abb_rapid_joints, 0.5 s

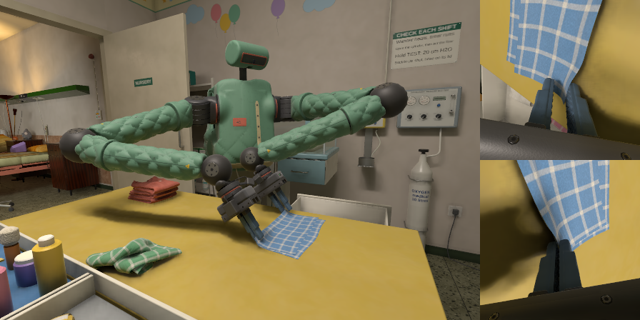R joints 69 53 -86 116 60 -49 -68, 747 -131 844, 40 45 -80, 54 59 60, 2. L joints 92 18 -116 124 62 -103 68, 581 18 843, 40 45 -79, -53 -59 -61, 16. Torso joints 653. Base. Camera 1330 -298 1143, -97 20 -16, 21 98 -2
T_ROB_R: MoveAbsJ [69.5,52.9,-86.4,116.4,59.7,-48.8,-68.2], vmax, fine, tool0;
T_ROB_R: g_MoveTo 2.1;
T_ROB_L: MoveAbsJ [92.3,17.6,-115.8,123.8,62.4,-102.8,67.6], vmax, fine, tool0;
T_ROB_L: g_MoveTo 15.8;
Set_torso [652.7];
Set_base [0.0,0.0,0.0];

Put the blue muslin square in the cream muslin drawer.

T_ROB_R: MoveAbsJ [70.2,52.8,-86.7,116.7,59.5,-48.6,-67.6], vmax, fine, tool0;
T_ROB_R: g_MoveTo 27.6;
T_ROB_L: MoveAbsJ [93.2,17.9,-115.7,124.2,63.1,-102.7,67.4], vmax, fine, tool0;
T_ROB_L: g_MoveTo 28.1;
Set_base [0.1,0.1,0.0];
